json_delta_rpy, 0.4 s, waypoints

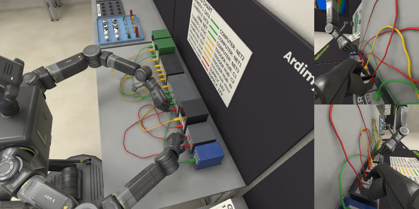R 690 -192 948, 71 9 -70, -13 99 0, 9, tips 20 30 124, 16 64 126, 7 44 64, -10 42 58, -22 40 51. L 689 39 947, 68 -13 -72, 19 98 0, 7, tips 20 -32 123, 16 -64 125, 7 -45 62, -10 -43 56, -21 -42 51. Base. Camera 473 -581 1777, 15 61 -78, 97 -23 0

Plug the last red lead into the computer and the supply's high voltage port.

{"right": {"position": {"x": -71.6, "y": -17.0, "z": 51.1}, "rotation": {"roll": 0.1, "pitch": 0.1, "yaw": 0.0}, "grip": 0.11, "thumb": {"thumb_x": -3.8, "thumb_y": -1.2, "thumb_z": 0.8}, "index": {"index_x": -1.0, "index_y": 1.0, "index_z": -0.3}, "middle": {"middle_x": 0.0, "middle_y": -0.6, "middle_z": 6.8}, "ring": {"ring_x": -0.1, "ring_y": -1.3, "ring_z": 5.8}, "little": {"little_x": 0.2, "little_y": -1.6, "little_z": 7.0}}, "left": {"position": {"x": -69.8, "y": 18.5, "z": 52.0}, "rotation": {"roll": -0.2, "pitch": 0.2, "yaw": -0.2}, "grip": 0.09, "thumb": {"thumb_x": -3.6, "thumb_y": 2.3, "thumb_z": 1.0}, "index": {"index_x": -0.1, "index_y": -0.5, "index_z": -0.4}, "middle": {"middle_x": 0.0, "middle_y": 2.0, "middle_z": 7.6}, "ring": {"ring_x": 0.1, "ring_y": 2.9, "ring_z": 6.6}, "little": {"little_x": 0.4, "little_y": 2.6, "little_z": 5.4}}, "base": {"forward": -0.1, "left": 0.0, "turn_left": 0.0}}
